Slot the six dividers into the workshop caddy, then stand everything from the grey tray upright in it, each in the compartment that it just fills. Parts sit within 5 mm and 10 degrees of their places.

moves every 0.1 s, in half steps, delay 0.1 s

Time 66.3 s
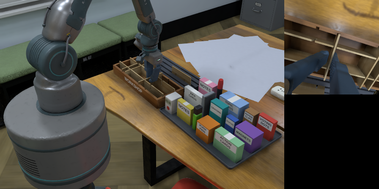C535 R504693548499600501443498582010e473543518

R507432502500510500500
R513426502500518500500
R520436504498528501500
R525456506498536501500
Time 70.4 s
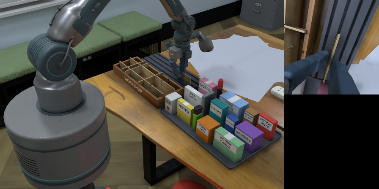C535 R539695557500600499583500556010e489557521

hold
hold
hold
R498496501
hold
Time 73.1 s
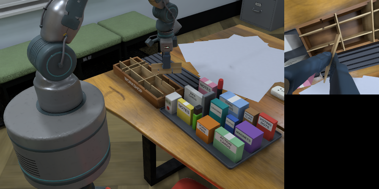C535 R521677544503600502496498600003e472537508

R473498482500462500500
R473500482499462498500
R473500482499462498500
R475500483499464498500
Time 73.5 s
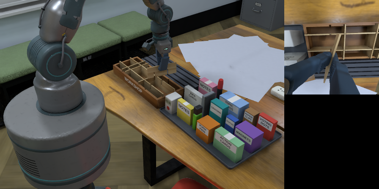C535 R516677541503600503469498595003e469535506

R478504485499466498500
R478510486499470498500
R482514490499478498500
R489514493499486498500
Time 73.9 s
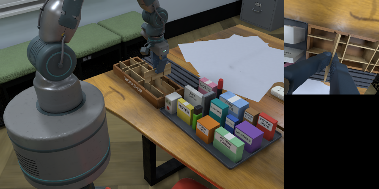C535 R511679538503600504448499585003e468533505

R494508496500492500500
R497502497
hold
hold
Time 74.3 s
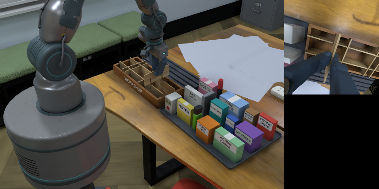C535 R511680537503600504443499582003e469534506

hold
R498502501
R500506500
R500508500
R499508498
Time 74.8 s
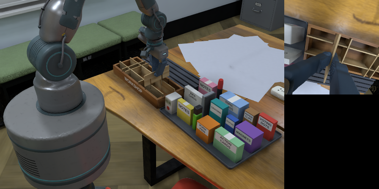C535 R511682537503600504444499583003e469535506

R497510499
R497510499
R498510501
R498506501
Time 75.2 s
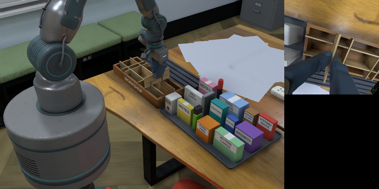C535 R511684537503600504444499583003e471536507

R498504501
R497504499
R497508497
R497508497
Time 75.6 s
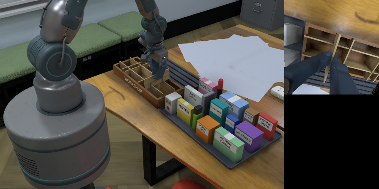C535 R511686537503600504444499583003e472537508

R497506499
R500504500497500503500
R501506502494500508500
R500508500
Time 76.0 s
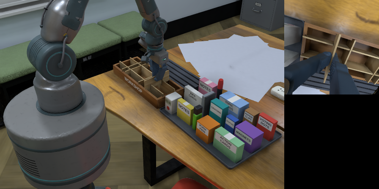C535 R511688537501600502444499583002e474539510

R500510500
R497510499
R497510499
R497510499
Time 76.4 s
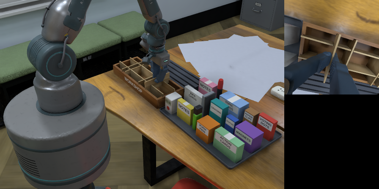C535 R511690537499600501444499583002e476540511

R497508499
R497508499
R497510499
R498510501
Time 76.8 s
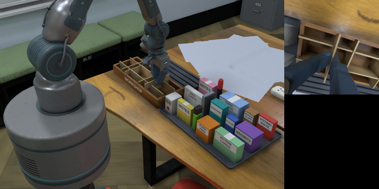C535 R511692537500600501444499583002e477541512

R500510500
R500508500
R499508498
R497508499
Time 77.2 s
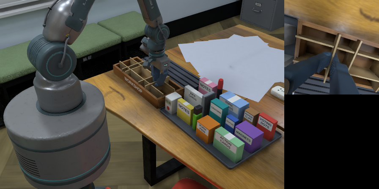C535 R511695537500600501444499583002e479543513

R497510499
hold
R497498499
hold
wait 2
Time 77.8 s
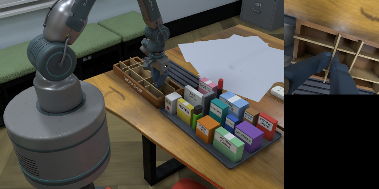C535 R511696537499600501444499583002e479544513

hold
hold
R497498499500500500510
R497498499500500500504
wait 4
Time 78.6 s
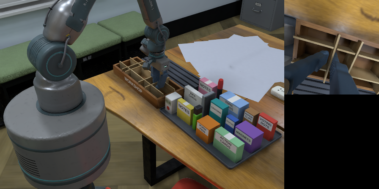C535 R511696537499600501444499583010e479544513

R498484501
R498470501
R497456499
R501448496500498500500
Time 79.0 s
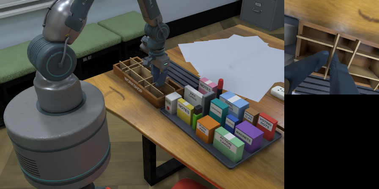C535 R511692537499600501444499583010e478542512

R505438483500490500500
R512434468500482500500
R521442450500472500500
R528454440499466498540
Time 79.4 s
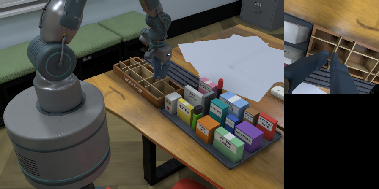C535 R513679532499600502434498575010e470534503

R532470434499462498540
R531480432497460499540
R531486432497460499540
R529488431497462499534
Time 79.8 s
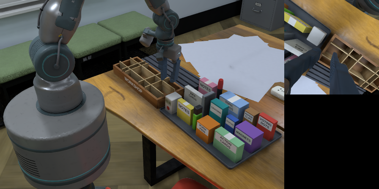C535 R519675520500600502418499557044e470532496

R529488431498462501500
R529488433497460499500
R531488432499460498500
R529488431499462498500
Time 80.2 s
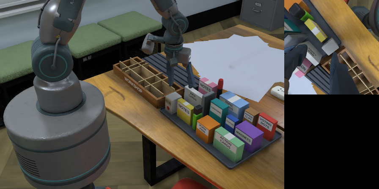C535 R526673506499600501405499532065e472531489

R529488431497462499500
R529488433497460499500
R531488432497460499500
R531488432499462498500
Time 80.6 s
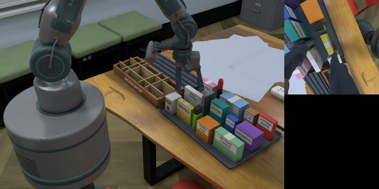C535 R532671492499600502400499505065e474531483

R529488433499462498500
R529490433497462499500
R529492433497460499500
R529498433497460499500
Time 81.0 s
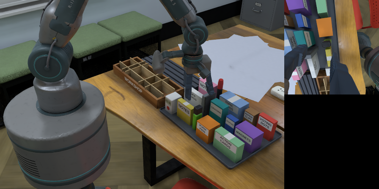C535 R539669479499600501402500478065e476532476

R529508431497462499500
R529520433497462499500
R524538443499468498500
R519550457499476498500
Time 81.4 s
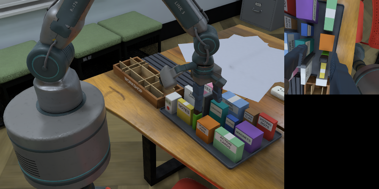C535 R546672465499600501412500452065e481536470

R510550475497486499500
R504540488497492499500
R497522497
hold
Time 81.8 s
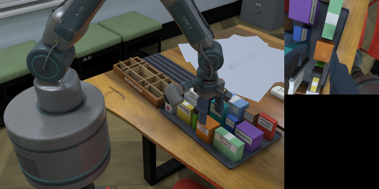C535 R548682460499600501417500444065e489542467

hold
hold
R498512501
R498526501501500502500
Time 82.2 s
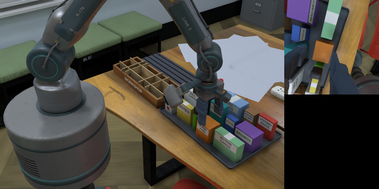C535 R548682460500600501417500444065e490542467

R500532500
R503524501
R501512502
hold
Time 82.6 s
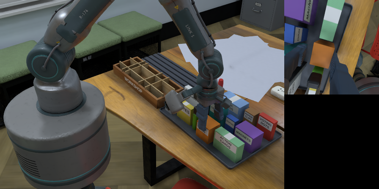C535 R548688461499600501417499444065e494546466

hold
R497496499499500498485
hold
hold
hold
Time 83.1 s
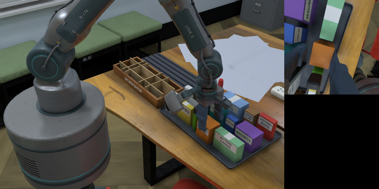C535 R548689461499600501417500444057e494546466

hold
R498498501500500500496
hold
hold
